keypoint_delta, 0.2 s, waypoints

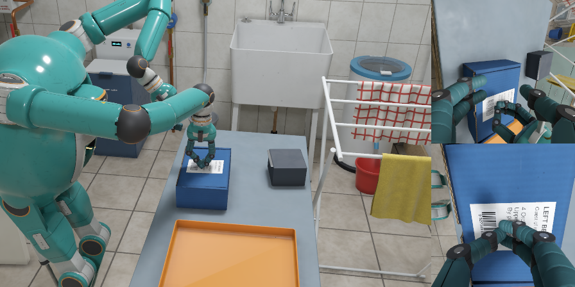R -31 808 1237, -1 100 0, 100 1 -6, 0, tips 0 -4 144, 12 2 146, -12 2 146. L -87 724 1362, 63 78 -6, 77 -63 -5, 45, tips 0 32 145, 12 -30 147, -12 -30 146. Base. Camera 902, 1 51 86, 100 -2 0

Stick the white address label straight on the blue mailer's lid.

R469505499496499503496499503t500507497i500495498m500495497 L500499502504498502497504502t500500500i500500500m500499500 B499500500
